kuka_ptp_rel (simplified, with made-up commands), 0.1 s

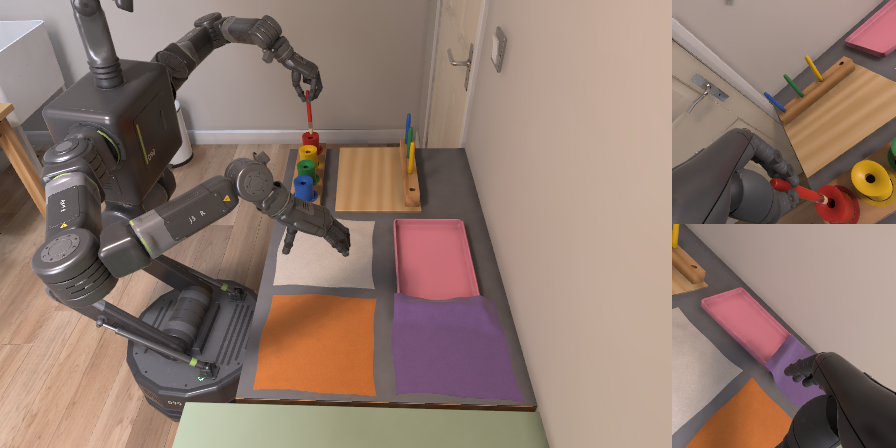R joints 100 61 -86 106 76 -66 33, 530 -261 212, 0 0 -100, 97 26 0, 96, tips 15 -12 123, 21 106 124, 4 106 125, -13 107 122, -28 104 102. L joints 47 89 -28 130 71 -77 46, 395 370 218, 0 3 -100, -100 -8 0, 3, tips 16 -37 124, 24 -51 125, 7 -58 125, -10 -43 56, -22 -42 51. Torso joints 252. Base. Camera 696 -934 891, -13 73 -67, 99 14 -4

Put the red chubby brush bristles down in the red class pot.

L: PTP_REL {A1 -0.39, A2 0.36, A3 -0.36, A4 0.21, A5 -0.31, A6 0.72, A7 0.30}
L: GRIP(0.0)
